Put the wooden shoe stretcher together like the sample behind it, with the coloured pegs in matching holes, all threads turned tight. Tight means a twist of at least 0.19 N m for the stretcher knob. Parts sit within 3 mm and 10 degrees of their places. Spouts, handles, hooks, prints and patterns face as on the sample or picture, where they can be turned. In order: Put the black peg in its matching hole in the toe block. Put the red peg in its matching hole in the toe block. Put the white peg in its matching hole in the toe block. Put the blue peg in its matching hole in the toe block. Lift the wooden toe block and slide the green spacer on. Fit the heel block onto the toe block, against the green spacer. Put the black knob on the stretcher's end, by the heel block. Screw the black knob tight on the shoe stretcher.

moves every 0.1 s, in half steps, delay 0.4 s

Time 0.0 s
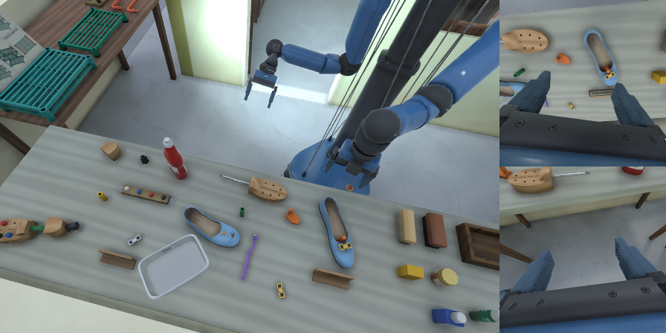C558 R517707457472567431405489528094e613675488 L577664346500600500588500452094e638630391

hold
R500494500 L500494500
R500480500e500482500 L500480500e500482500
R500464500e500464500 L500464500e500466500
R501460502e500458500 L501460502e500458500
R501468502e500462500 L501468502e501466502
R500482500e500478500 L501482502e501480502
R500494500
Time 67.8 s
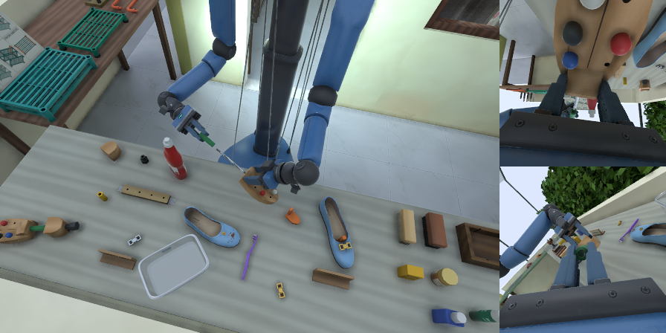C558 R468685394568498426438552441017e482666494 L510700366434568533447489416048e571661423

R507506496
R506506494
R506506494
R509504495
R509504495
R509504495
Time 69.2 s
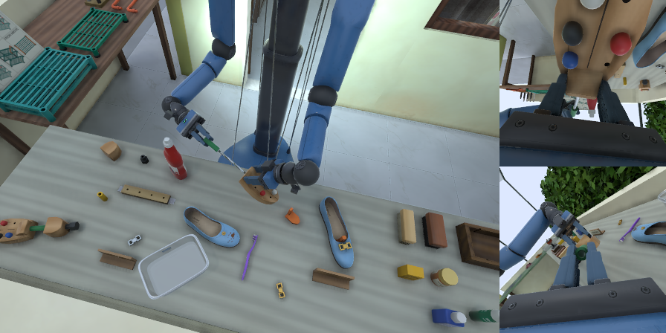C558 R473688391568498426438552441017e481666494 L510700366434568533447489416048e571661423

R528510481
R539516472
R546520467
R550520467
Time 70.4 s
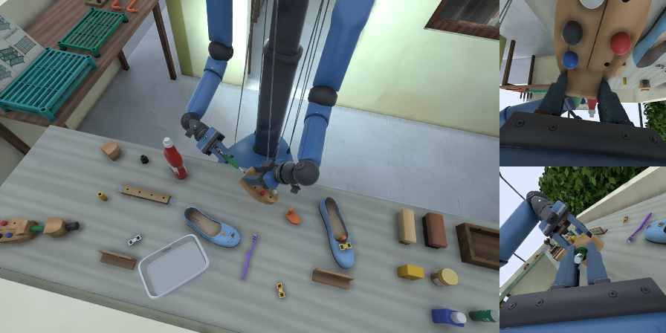C558 R492696377568497426438552441017e478667490 L510700366434568533447489416048e571661423

hold
R503500501
hold
R503500501500500500519
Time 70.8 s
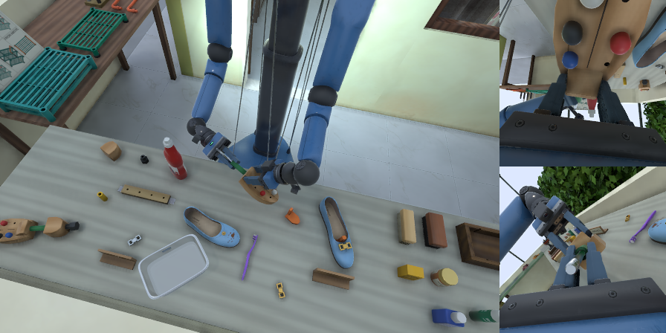C558 R497699374567498426438552441017e478666487 L510700366434568533447489416048e571661423

hold
hold
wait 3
R499502503
R498514515
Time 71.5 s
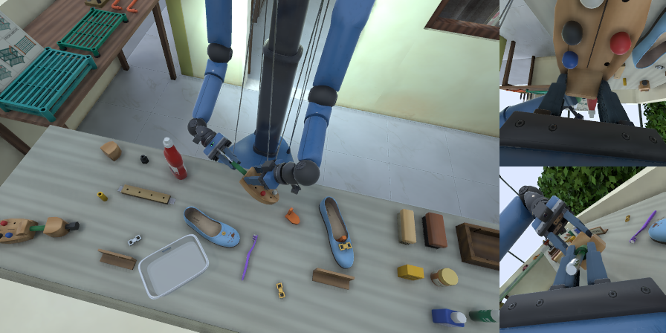C558 R498699374567497426438552441017e478666487 L510700366434568533447489416048e571661423

R492530533503500501540
R477544551503500501540
R460550562503500501540
R444548565505502501530
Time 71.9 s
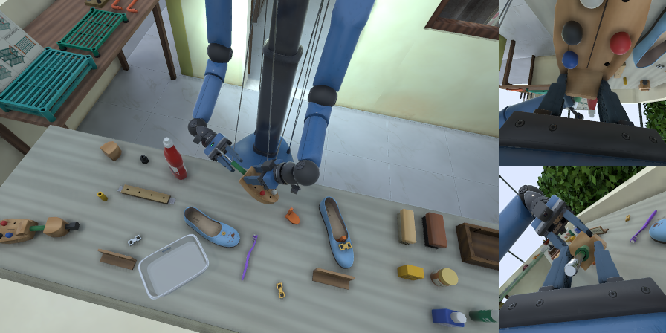C558 R498699374567497426438552441036e478666487 L510700366434568533447489416048e571661423

R432544565507504503500 L497500499499502498500
R425540565505506504500 L492510495496506493500
R422538564504510502500 L485520491494512487500
R421534562503514501500 L478526487491514482500
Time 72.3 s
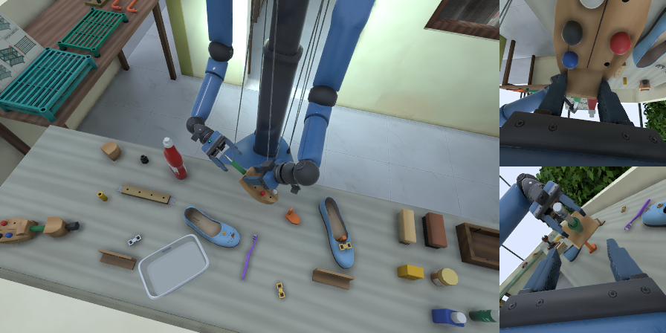C558 R493708384567499426437553442079e479667491 L510700366434568533447489416048e571661423

R417532560501520502500 L476530484490516480500
R411528554502524503500 L480528486491514482500
R405524549506526506500 L484520489492512484500
R397518539511526510500 L492510495
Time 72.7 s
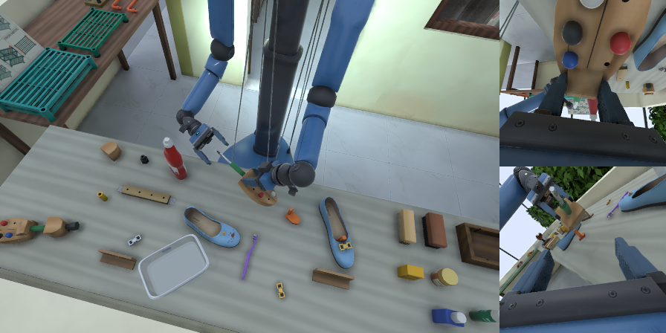C558 R477717398563503423434553448094e480667492 L508703365439572534442490419048e569659421

R394512530517526513500 L497500499
R395506520523524514500
R399502510527522514500
R400498505530520514500
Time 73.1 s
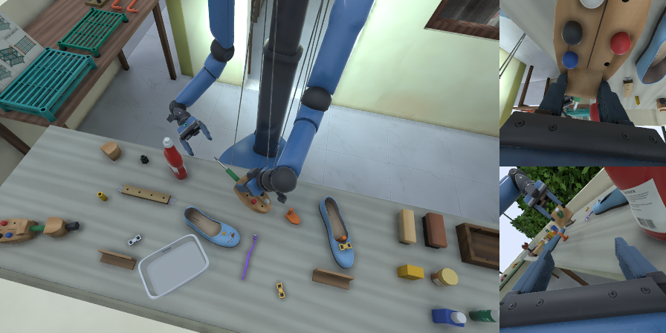C558 R457723411549506413425553461094e480667491 L503709362454581536432494427048e563655414

R405496502532520513500
R408492500531520512500
R409490497528520511500
R411486496528522511500
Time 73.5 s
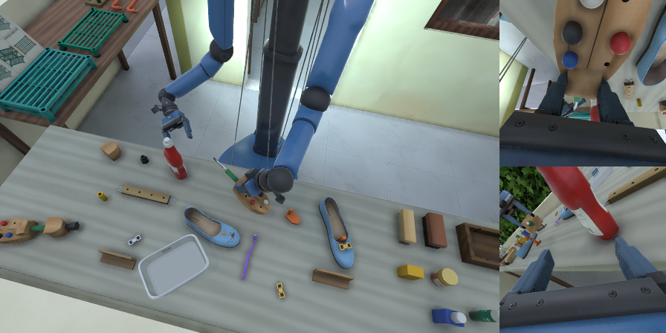C558 R434725415531524408415549484094e479667491 L503710362455582535432494427048e562655414

R414486497531522512500
R415488496532520511500
R419492494531518509500
R421496494530518507500
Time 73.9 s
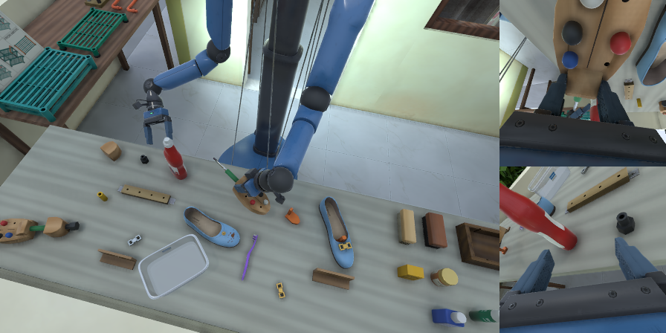C558 R414724415515547413410542508094e475666490 L503710362455582535432494427048e562655414

R426500494530518507500
R428502493533518508500
R431502491535516507500
R432504492534516505500
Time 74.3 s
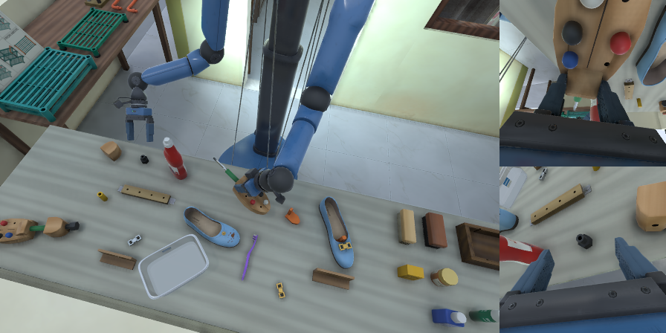C558 R395722414498567426410530530094e469666487 L503710362455582535432494427048e562655414

R435506493532516506500
R443504495529514506500
R456502497524510504500
R476500498
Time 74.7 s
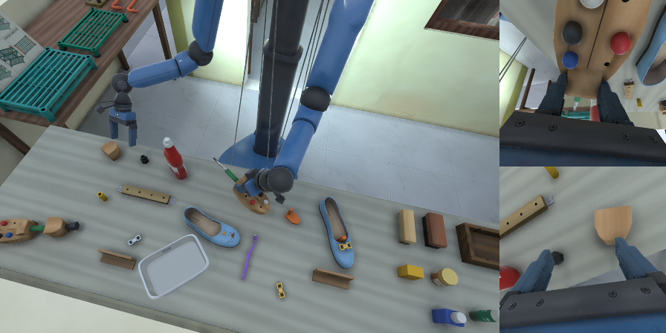C558 R378722412485583446414516548094e458663480 L503710362455582535432494427048e562655414

R496498500503502501500
L503498501
hold
hold
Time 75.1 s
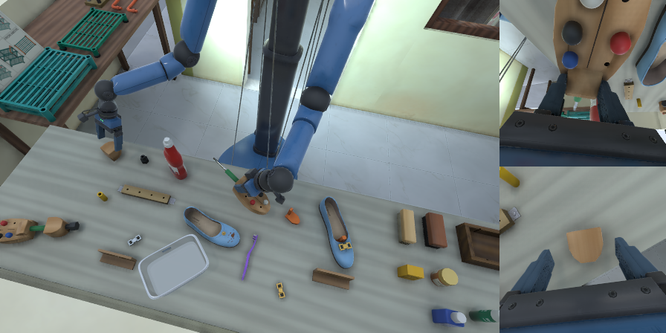C558 R366723411477592467419501558094e447659471 L503710362455582535432494427048e562655414

hold
R497516495
R493532488
R490536487
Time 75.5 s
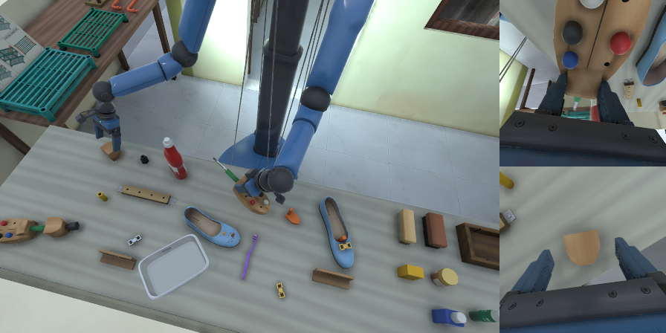C558 R365723411477592468419500559094e446658471 L503710362455582535432494427048e562655414

R490538487501498502500
R492540486
R492538486500500500500
R491532489
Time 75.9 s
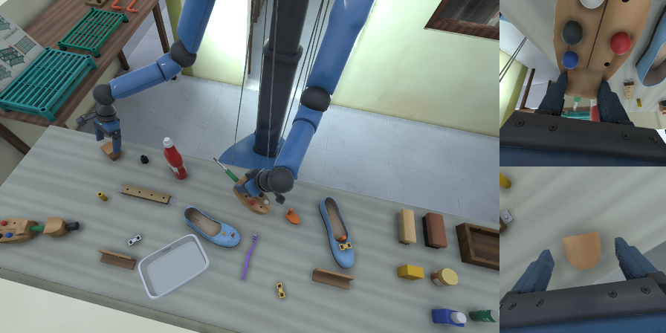C558 R364727409477592468419500559094e444657469 L503710362455582535432494427048e562655414

R493526493
R497514495
hold
hold
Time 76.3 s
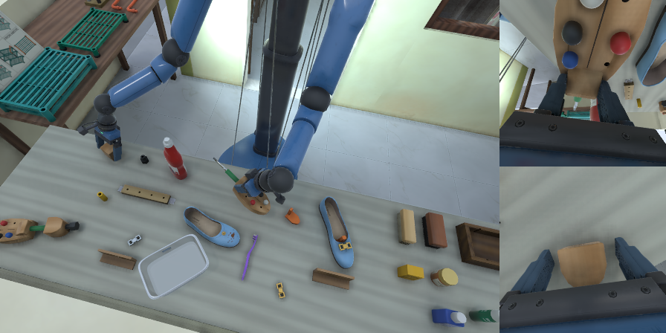C558 R362736406477592468419500559094e439653465 L503710362455582535432494427048e562655414

R501498502500500500460
R501498502500500500460
R501500502500500500460
hold
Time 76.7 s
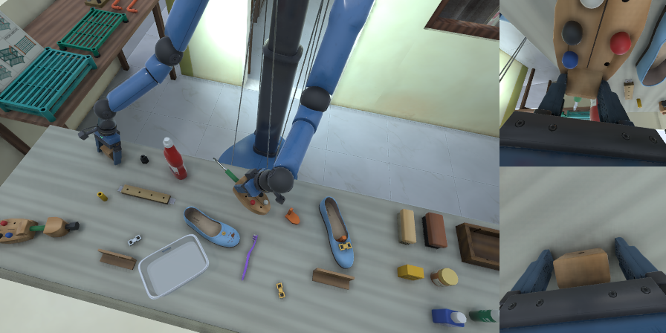C558 R361739405477592468419500559094e435650462 L503710362455582535432494427048e562655414

R500500500500500500460
R500498500500500500460
R500498500500500500490
R500498500500500500490
R501494502500500500490
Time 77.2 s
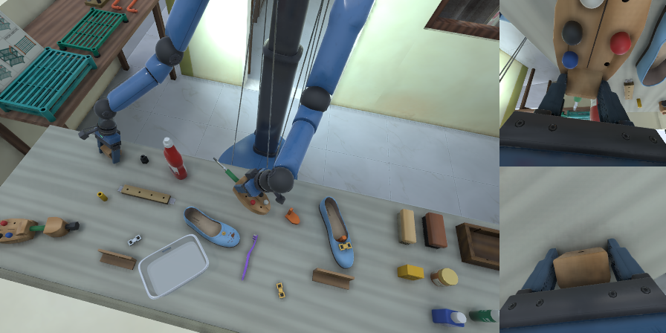C558 R361740405477592468419500559067e435650462 L503710362455582535432494427048e562655414

R505474501500498500500
R515454502500494500500
R546448507502484499500
R580452512504472500500
R598458515506466499500 L501498502497500499500
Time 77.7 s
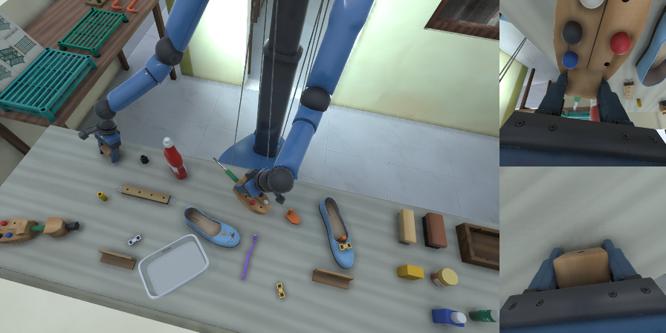C558 R361739405477592469419500559062e435650463 L503710362455582535432494427048e562655414

R604460516507464496500
R602462517507462496500
R603464519509462495500
R603464519509464495500
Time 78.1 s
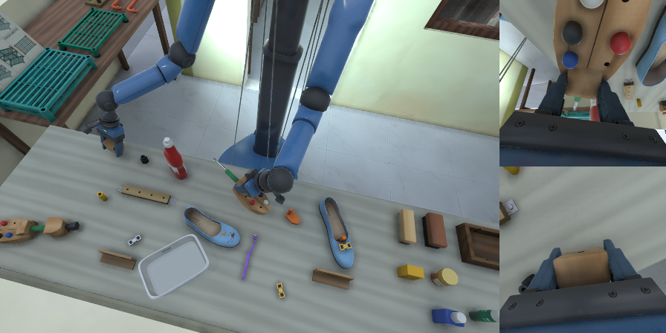C558 R371729406481593468412499548062e447658469 L503710362455582536432494427048e562655414

R605464518508464498500
R606466517508464498500 L502496499
R607468514510464496500 L502496499500500500500
R606470512510464496500
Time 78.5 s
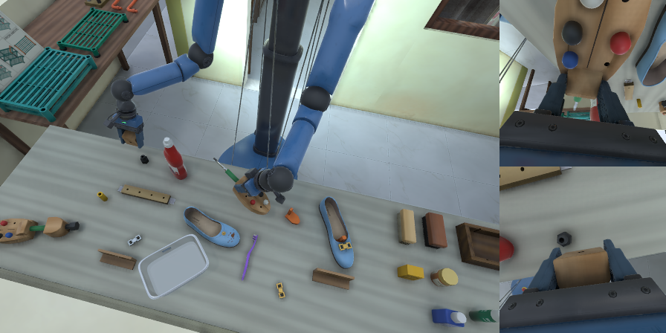C558 R393720410492595469403499522062e462664477 L503710362455582535432494427048e562655414

R607474510507462496500
R605478504505462497500
R602482498504462500500
R597488490503462501500 L501498502
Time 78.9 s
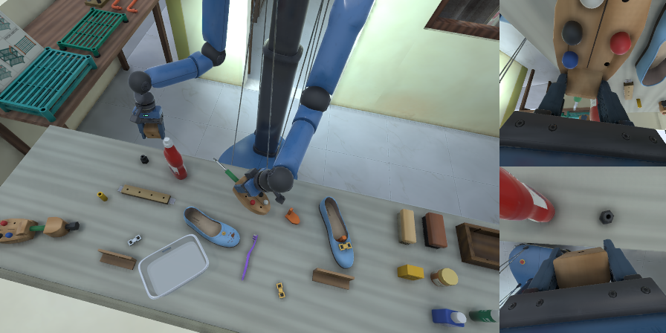C558 R416713414500597474400499496062e473666485 L503710362455582535432494427048e562655414

R591492480500462500500
R581498464496462500500
R575506450494462501500
R566512436493464500500
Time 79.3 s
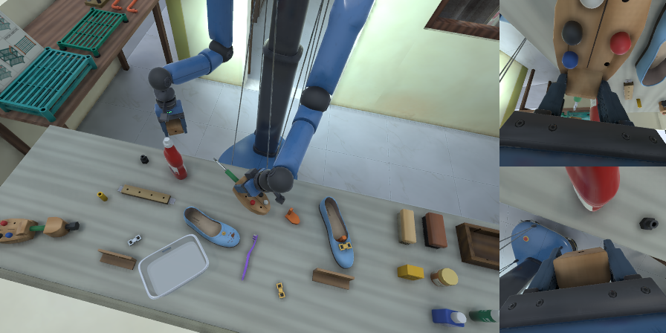C558 R439707415507598480405501468062e479667491 L503710362455582535432494427048e562655414

R557514428491466501500
R547512436491474501500
R540508450493484500500
R534506460
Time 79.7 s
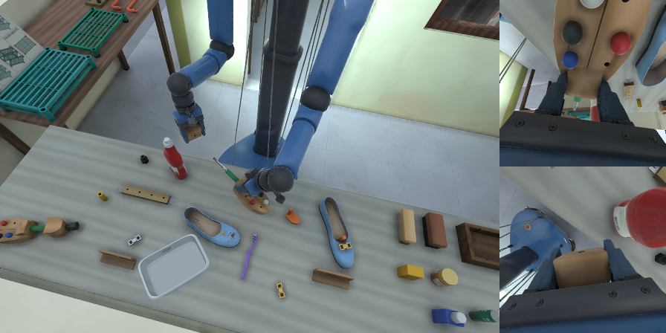C558 R458707408511598481418498442062e479667492 L503710362455582535432494427048e562655414

R529504471497496499500
R517502485
R507500496500500500500
hold
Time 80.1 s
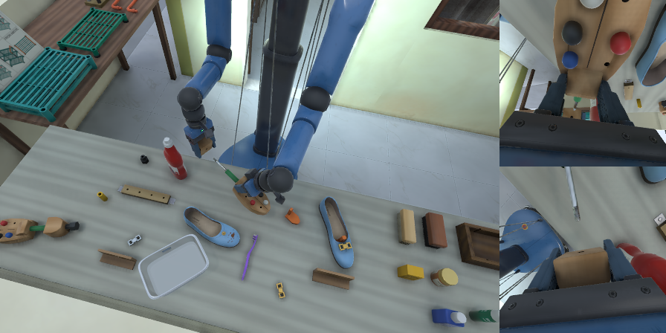C558 R468710395515597479431494428062e477666484 L503710362455582535432494427048e562655414

hold
hold
R500502500
R501506497501500502500
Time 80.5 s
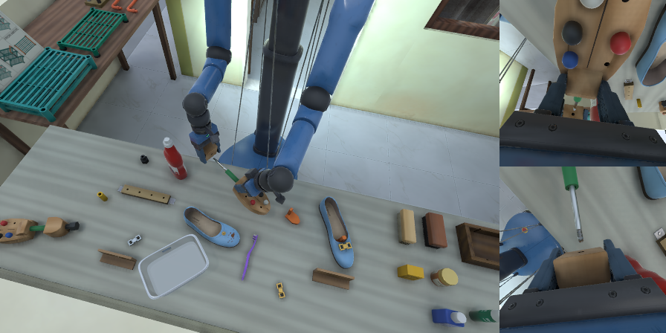C558 R472711390515596478432494427062e477666481 L503710362455582535432494427048e562655414

R502506496
R502506496501500502500
R502508496504500502500
R504506495
R506502494
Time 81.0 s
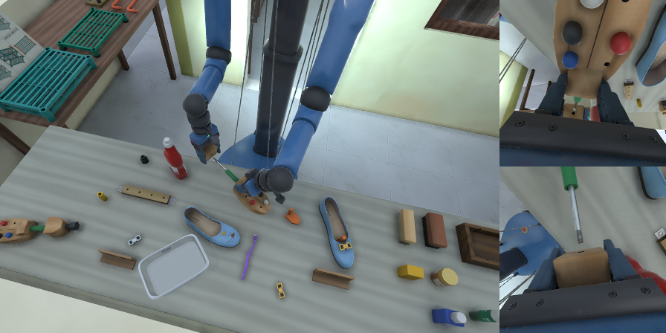C558 R472711390515597478432494427062e477666481 L503710362455582535432494427048e562655414

R509502495
R509500495
R507498493501500502500
R507498493502498503500
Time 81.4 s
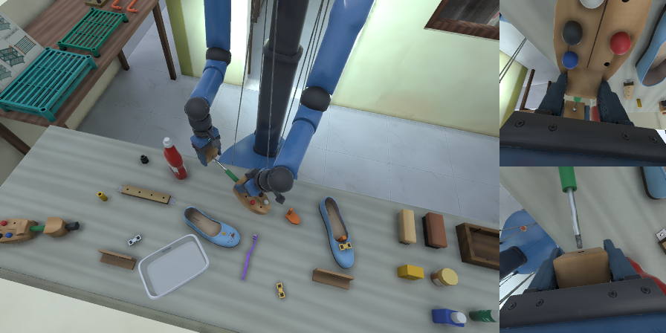C558 R473713389514597480432494427062e477666479 L503710362455582535432494427048e562655414

R506498491502496503500
R506498491504496502500
R506498494
R507498493500498500500
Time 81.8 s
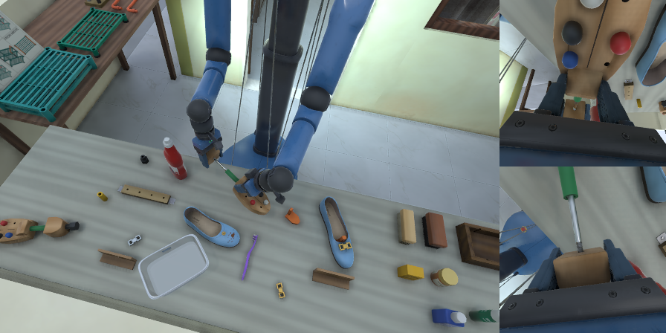C558 R475714387513597481432494427062e477666478 L503710362455582535432494427048e562655414

R509498492
R509498492 L501498502499502498500
R507500493
R506500494
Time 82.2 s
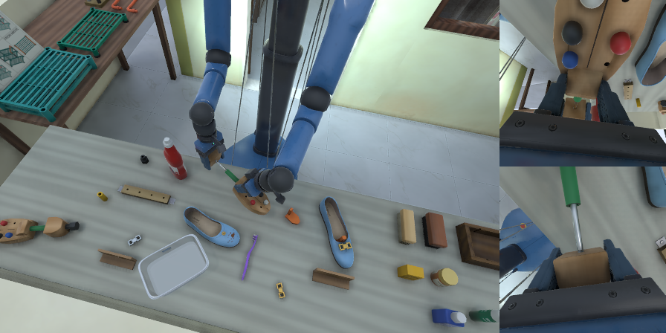C558 R476714386512598483434495425062e477665475 L503710362454582535432494427048e562655414

R504498495
hold
hold
hold
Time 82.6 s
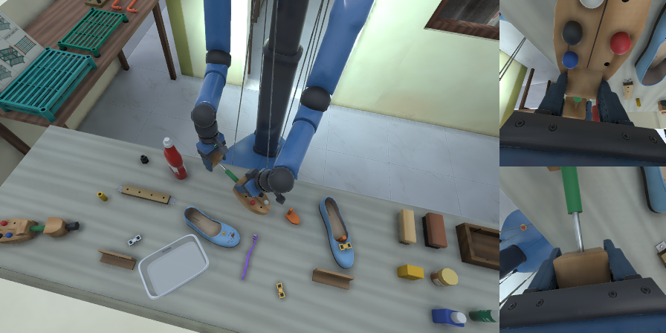C558 R478714384512598483435495424062e477665473 L503710361454582535432494427048e562655414

R516502488498504501500
R531506474496506498500
R533506470
R528506476499502498500
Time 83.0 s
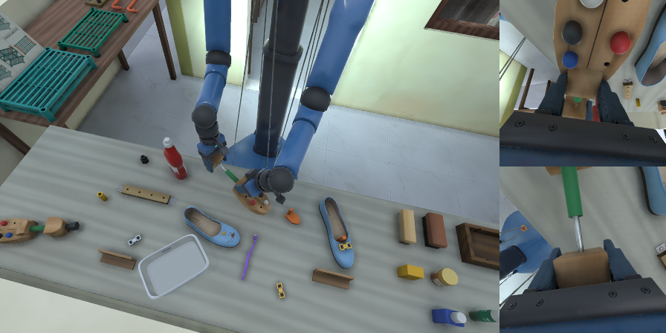C558 R479714383512598483435495424062e477665473 L503710361454582535433494426048e562655414

R524504481
R517502485
hold
R503498498
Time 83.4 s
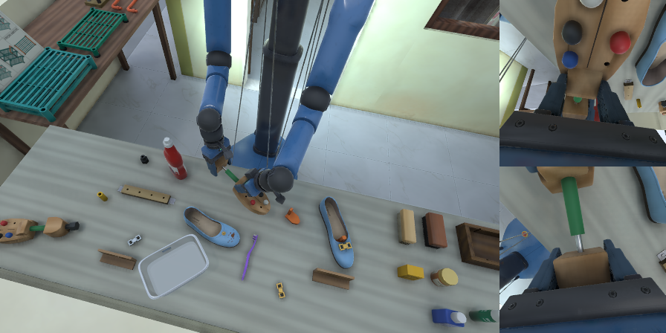C558 R484715379513597481433494426062e478664470 L503710362455582535432494427048e562655414

hold
hold
R502500499500500500524
hold
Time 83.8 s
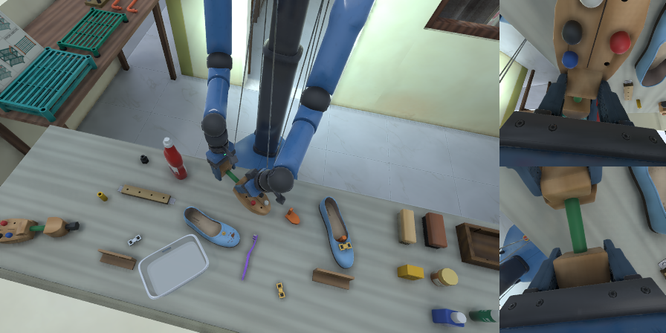C558 R487716376513597480432495427062e479663467 L503710361455582535432494427048e562655414

hold
R501500502
hold
hold
R498490504498500501508
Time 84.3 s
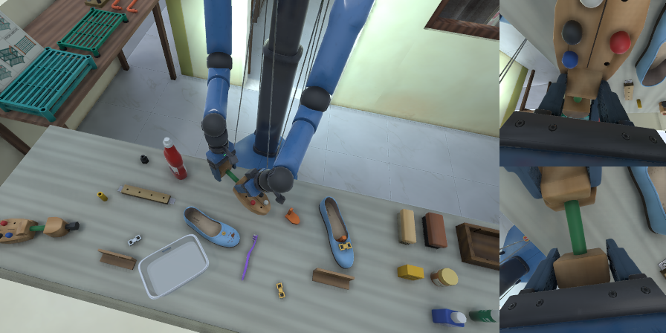C558 R487716375513597480432495427077e479663467 L503710362455582535432494427048e562655414

R495472508
R494448513
R490428518
R475420517499504498460
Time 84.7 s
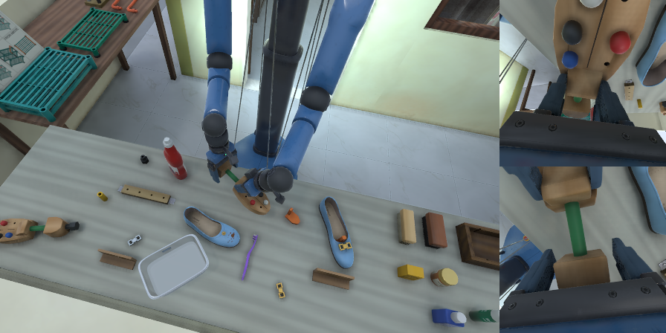C558 R487716375513597480432494427093e479663467 L503710362455582535432494427048e562655414

R455422511493512497460
R435432505487520498460
R423444500484526496500
R418450496481528495500 L499494510500494500500
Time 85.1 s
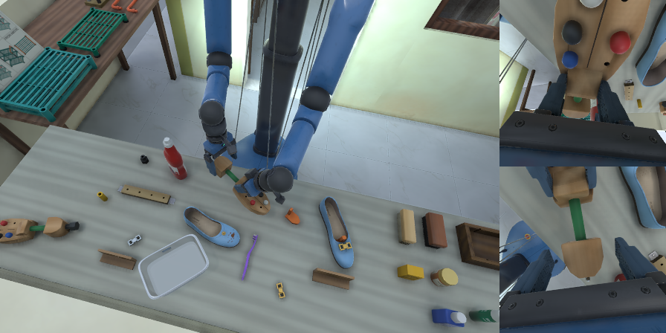C558 R485703378513597479432494427094e479664468 L503710362455582535432494427048e562655414

R418450496476528496471 L498490524501482502500
R422448499474526495500 L497484537501472502500
R428448502473524493500 L498480546499466503500
R430452501473522493500 L500478549499464503500
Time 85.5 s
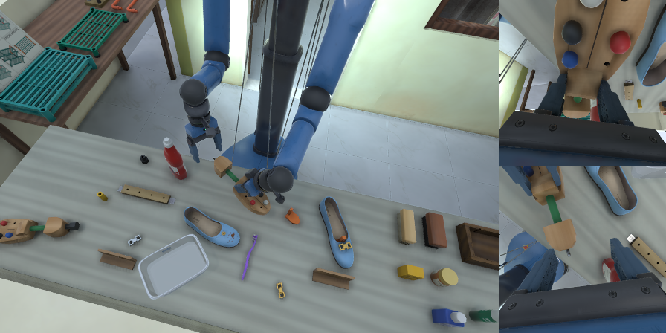C558 R470689379512594467421489440074e476664471 L503710362455582535432494427048e562655414

R430458501474522495500 L499478548502464503500
R430464501474524495500 L498478546502464503500
R432472500474524495500 L499480545502464503500
R432480500473524498500 L499480545500464504500
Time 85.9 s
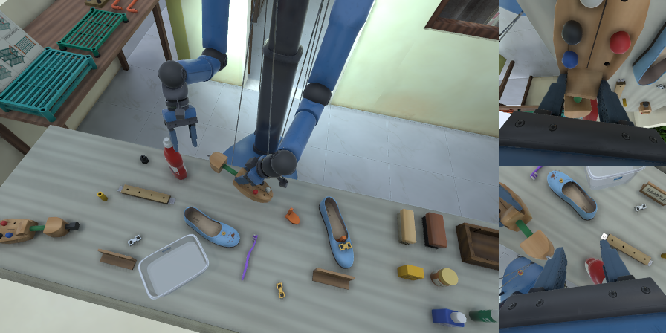C558 R453678378508585447410483460052e473665475 L502707370448582523451493413048e567661426

R431486502473524498500 L500480547500464504500
R429498506475526497500 L501480548502466503500
R427510507475526497500 L503478547502466503500
R427530512476526496500 L502478546500464504500
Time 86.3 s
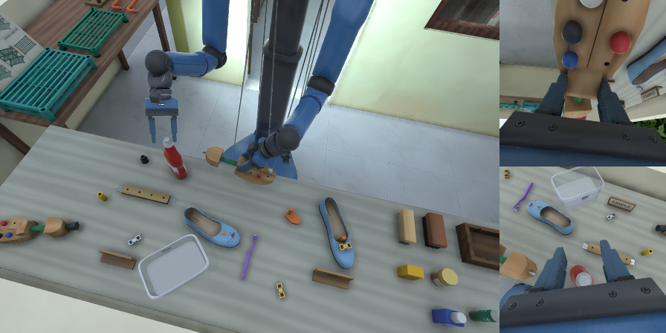C558 R437670378500572431404481480052e473666479 L502702380441581508478493403048e574666443

R429548518478526495500 L504480545500464504500
R436564525481524495500 L505478546500464504500
R447576532485522495500 L506478548501464506500
R459586537490518495500 L507480545501468506500
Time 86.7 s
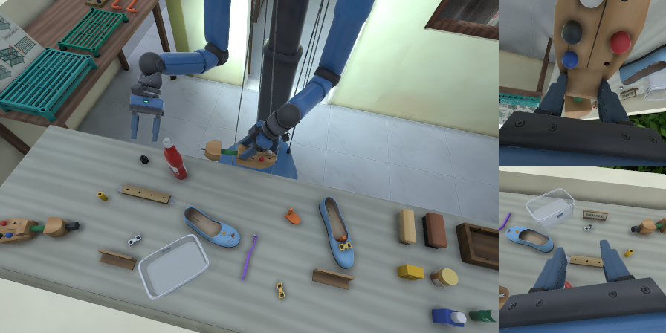C558 R421671379487557419402482503052e474666485 L502698391440579491506493400048e583666458

R466590540492516495500 L506482541501472506500
R473590544492514495500 L503486528502480503500
R483588548494512494500 L500494512501490502500
R488588549494510494500
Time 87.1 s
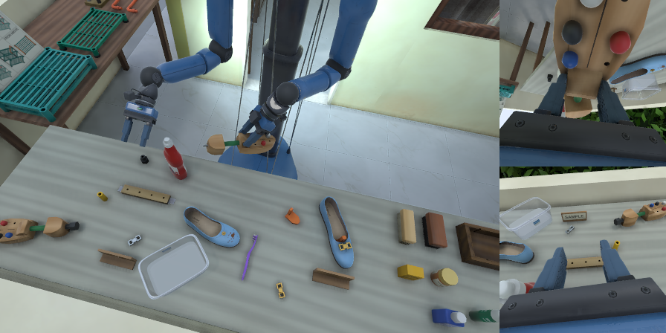C558 R408686385475547415403488522052e478667490 L503694401442577475533494406048e594665468

R492588552494508494500 L500498500
R497584553497508495500
R499572548497506495500
R498556539498504497500
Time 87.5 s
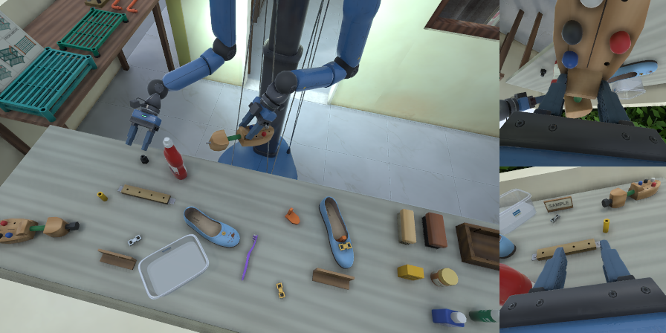C558 R403706395469544416405494532052e482666493 L504692406444576468545496411048e601663469

R498540527499504498500
R500526516499502498500
hold
hold
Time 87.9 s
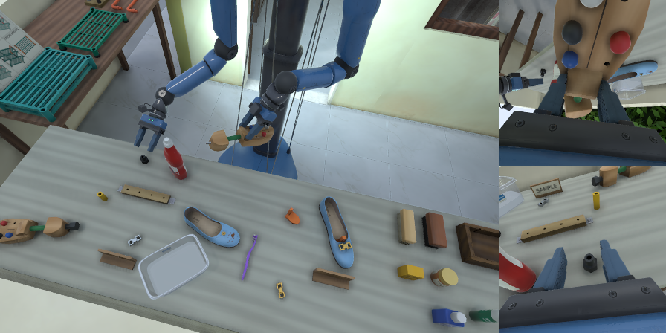C558 R402723406466542416407499537052e484666494 L504692406444576468545496411048e601663469

R500498500
hold
R498506497
R494520487500496500500
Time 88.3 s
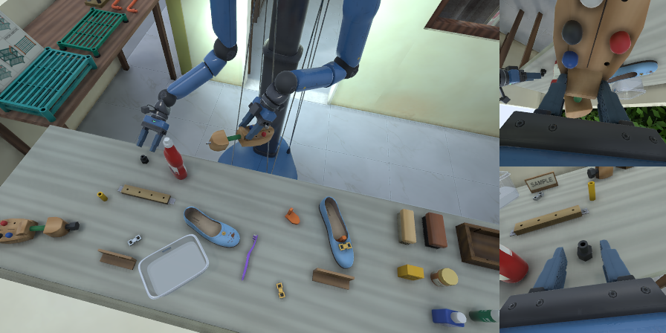C558 R401728409466542416407500538052e483666493 L504692406444576468545496411048e601663469

R491530477
R490532476500496500500
R491528477
R491524477
R495518484
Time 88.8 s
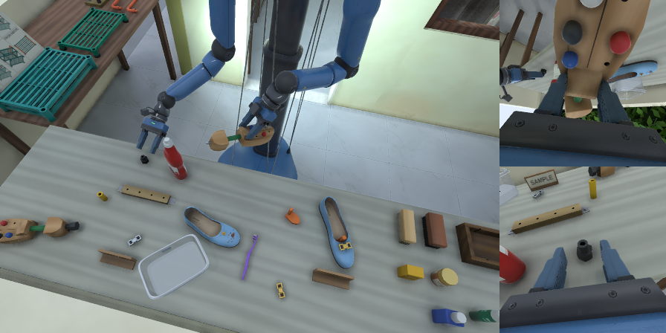C558 R401731407467542415407500536052e481667492 L504692406444576468545496411048e601663469

R499508494
hold
hold
R501498502500500500460
